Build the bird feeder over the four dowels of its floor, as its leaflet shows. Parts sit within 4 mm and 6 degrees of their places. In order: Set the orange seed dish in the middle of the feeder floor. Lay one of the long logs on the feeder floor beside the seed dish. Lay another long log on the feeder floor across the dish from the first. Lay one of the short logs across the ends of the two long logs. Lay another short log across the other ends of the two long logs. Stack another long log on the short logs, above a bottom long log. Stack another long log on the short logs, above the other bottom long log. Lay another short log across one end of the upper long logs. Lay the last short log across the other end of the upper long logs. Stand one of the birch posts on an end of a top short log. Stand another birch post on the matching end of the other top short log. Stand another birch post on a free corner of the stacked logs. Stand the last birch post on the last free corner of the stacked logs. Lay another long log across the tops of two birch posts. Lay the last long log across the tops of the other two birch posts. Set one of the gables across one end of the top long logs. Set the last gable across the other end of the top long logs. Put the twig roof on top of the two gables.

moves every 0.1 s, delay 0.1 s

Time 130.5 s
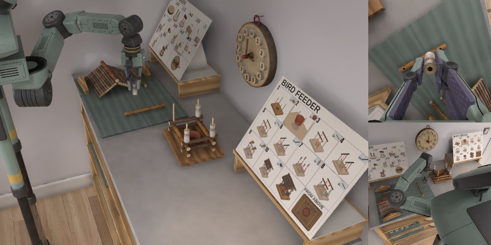C535 R452702606500600500401500513017e371657648

R540478467500517499500
R540478467500517499500
R540479466500517500500
R541482466500518500500
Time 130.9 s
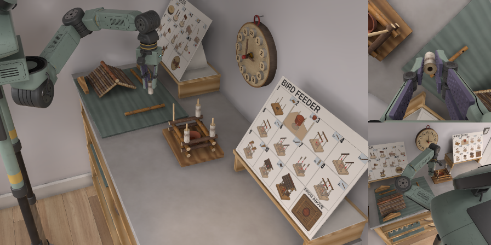C535 R469692592500600500407500537017e393652642

R540487467500517499500
R536495471500516499500
R530504475500513499500
R520508483500509499500
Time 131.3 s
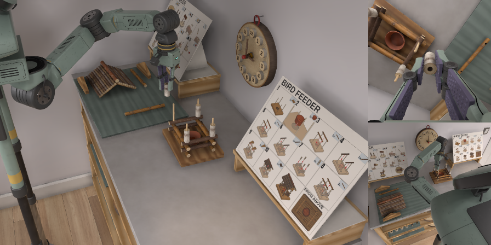C535 R485688579499600500419499559017e413650631

R512507491500505499500
R505504497
hold
R500500500
